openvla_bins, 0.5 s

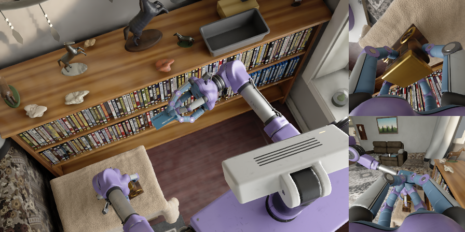R -8 -15 1444, -83 53 -20, -38 -25 89, 0, tips 0 -8 177, 8 3 178, -7 6 176, -16 -4 171. L -235 314 1802, 8 24 97, -87 49 -5, 111, tips 0 64 179, 43 -1 175, 0 -66 179, -40 0 175. Camera 2257, -4 -40 -92

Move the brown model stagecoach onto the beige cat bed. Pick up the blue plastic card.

128 128 128 128 128 128 0 128 128 128 128 128 128 128 128 128 128 128 128 129 138 150 128 128 128 124 128 135 131 133 129 131 128 119 133 125 128 130
